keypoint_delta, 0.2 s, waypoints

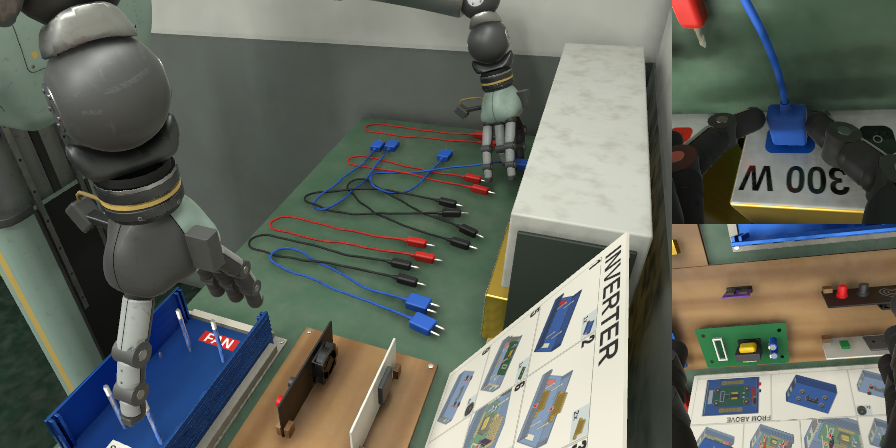R -158 351 338, 0 100 0, 42 0 91, 126, tips 0 -75 145, 23 74 147, 0 74 147, -23 74 147. L 320 526 952, 25 93 -25, 59 6 80, 26, tips 0 23 143, 23 -79 145, 0 -20 146, -23 -78 145. Base. Camera 567, -4 57 82, 100 7 0

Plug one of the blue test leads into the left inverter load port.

R500500500500500500500500500 L500500500503500504497500497t500501499i500499500m500498500r500500500 B500500500
